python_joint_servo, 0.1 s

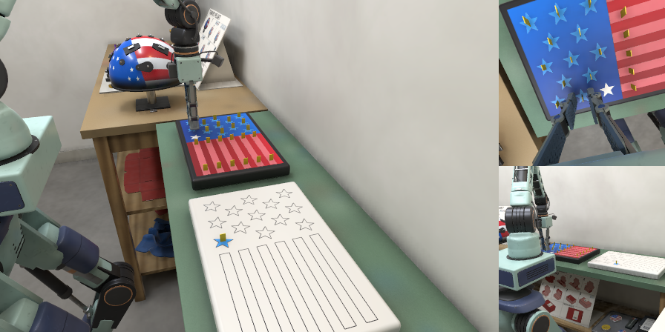R joints -35 32 -3 108 2 41 31, 425 257 61, 0 0 -100, 1 -100 0, 24. Torso joints 342. Base. Camera 331 -677 442, 23 84 -50, 96 -27 -1
arm.servo_j([-0.619, 0.554, -0.052, 1.880, 0.041, 0.711, 0.538])
arm.gripper.move(0.024)
torso.move(0.342)
base.move(0.000, 0.000, 0.000)

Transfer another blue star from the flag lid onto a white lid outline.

arm.servo_j([-0.618, 0.559, -0.051, 1.882, 0.041, 0.703, 0.537])
